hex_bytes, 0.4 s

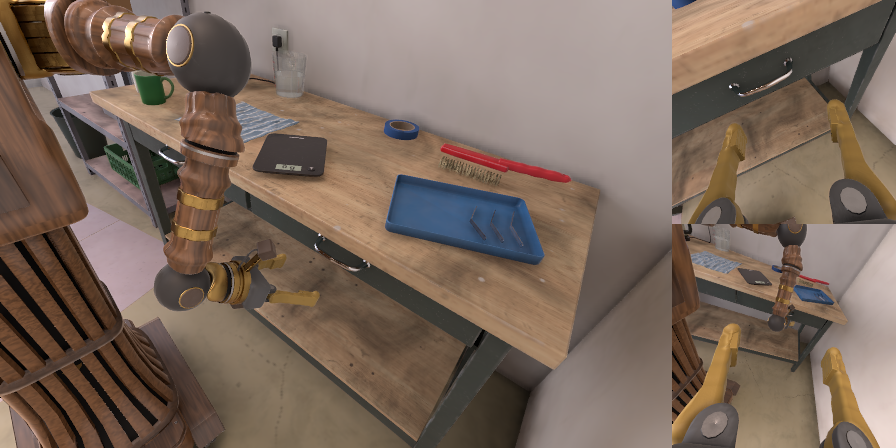R -365 183 83, 60 29 75, 79 -6 -61, 100. L -41 463 416, 70 47 53, 61 0 -79, 100. Camera 546, 5 61 79, 100 -8 0

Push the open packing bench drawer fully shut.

done
